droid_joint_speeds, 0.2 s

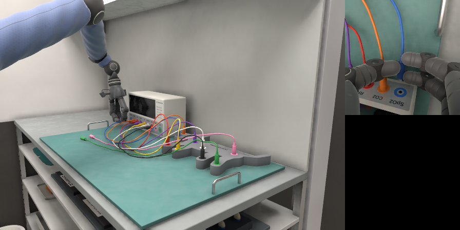R joints 119 -5 -131 69 -76 38 80, 882 34 934, -3 -25 -97, 27 93 -25, 2, tips 0 -15 160, 15 8 163, -15 12 160. Torso joints 554. Base. Camera -10 -1005 1230, 76 61 -19, 63 -78 0

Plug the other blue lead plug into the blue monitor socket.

[0.11, 0.13, 0.15, 0.35, 0.04, -0.09, 0.01, 1.00, 0.000, 0.000, 0.000, 0.000, 0.000, 0.000, 0.000, 0.000, 0.000, 0.000, 0.000, 0.000, 0.00]
